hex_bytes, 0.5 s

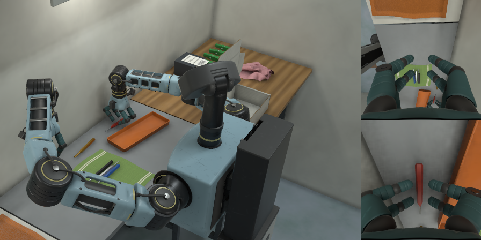R -171 1155 1618, 0 100 -1, 81 -1 -58, 25, tips 19 -21 109, 19 20 109, -19 21 109, -19 -20 109. L -335 932 1127, 0 100 0, -85 0 53, 27, tips 19 22 131, 19 -22 131, -19 -22 131, -19 22 131. Base. Camera 1162, 4 57 82, 100 -7 0

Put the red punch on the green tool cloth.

805801838800800800CA68008217FF8007DE7FF8007DE7FF80081E7FB800800800800800800C13800800800800800800800800800800800800800800800
